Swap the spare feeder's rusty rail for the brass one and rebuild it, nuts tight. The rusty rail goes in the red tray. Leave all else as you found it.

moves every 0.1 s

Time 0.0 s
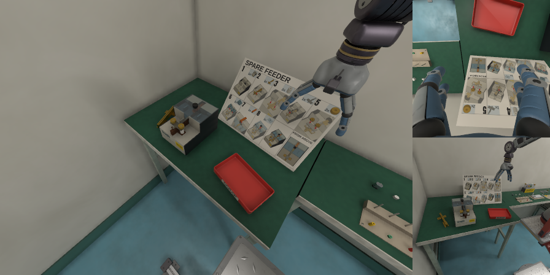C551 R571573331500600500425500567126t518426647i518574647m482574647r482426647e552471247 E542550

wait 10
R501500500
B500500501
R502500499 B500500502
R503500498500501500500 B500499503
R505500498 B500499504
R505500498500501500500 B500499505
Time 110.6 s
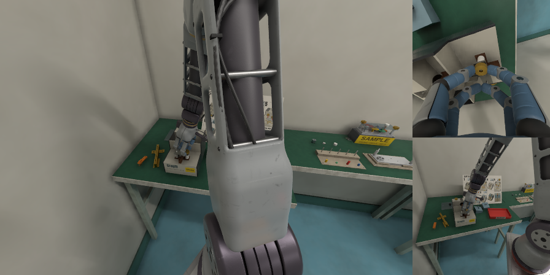C537 R473615384474596513456500410018t518483646i518517647m482506643r482493643e503480320 E450537

R501499501500509500500t500503499i500495499m500499500r500501500
R501497502500520500500t500499500i500501500m500501500r500499500
R502496503500531500500
R502496502500533500500t500499500m500501500r500499500
R502499501500530500500i500500499m500501500r500499500
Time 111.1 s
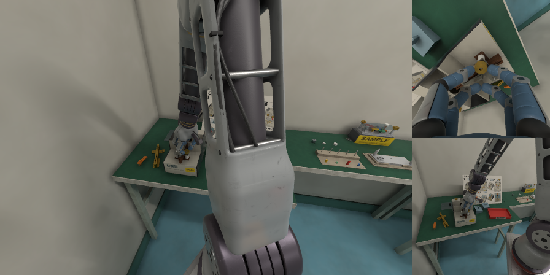C537 R474614385481596523423500437022t518481647i518519647m482507643r482492643e502479316 E450537

R503499502500527500500t500498500i500502500m500503500r500497500
R503499502500527500500t500496500i500503500m500504500r500496500
R502499501500527500500t500497500m500507501r500493501
R502500501500527500500t500499500m500509503r500492503
R503501501500527500500m500508503r500492503
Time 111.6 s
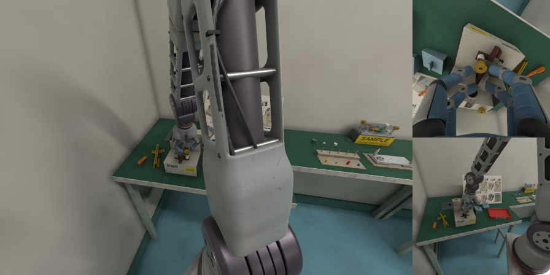C537 R475613386493596529402500479028t518478647i518522647m482516645r482484645e500479314 E450537

R503501500500527500500m500506502
R503500500500527500500m500504501r500496501
R503499500500531499500
R504500500500538500500
R504500499500543500500
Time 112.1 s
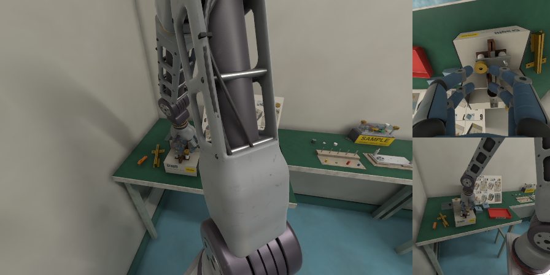C537 R477614386510596527406500535028t518478647i518522647m482521646r482479646e497479315 E450537

R505500498500549500500
R504500497500556500500
R504500495500561500500
R503500494500562500500
R501500494500562500500
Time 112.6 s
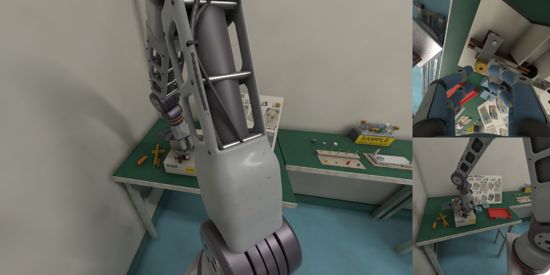C537 R480613383528596506479499598028t518478647i518522647m482521646r482479646e491483321 E450537

R500500494500562500500
R499500494499562500500
R498500494499562500500
R497501495500562500500
R495500496500562500500
